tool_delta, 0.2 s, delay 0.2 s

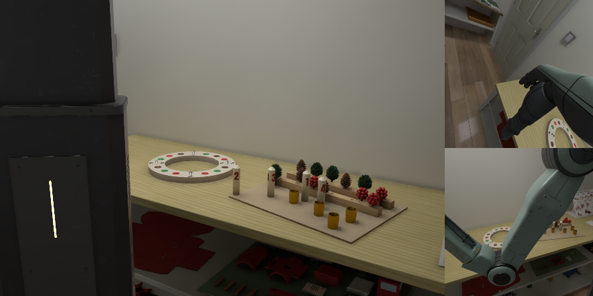R -650 220 1406, 0 100 0, -13 0 99, 115, tips 19 -13 148, 27 125 149, 5 126 150, -16 126 145. Base. Camera 506, 0 26 96, 100 -1 0

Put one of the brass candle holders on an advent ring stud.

R500500500500500500500 B511499396
